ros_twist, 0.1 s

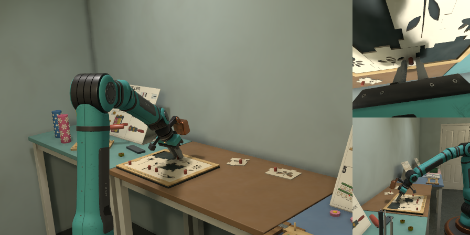R 598 501 811, 46 19 -87, -38 92 0, 24. Camera -192 -1254 1466, 40 88 -24, 90 -43 -7

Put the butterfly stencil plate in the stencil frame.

twist: {linear: {x: -0.001, y: 0.004, z: 0.004}, angular: {x: -0.01, y: 0.02, z: 0.00}}
gripper: {position: 0.032}
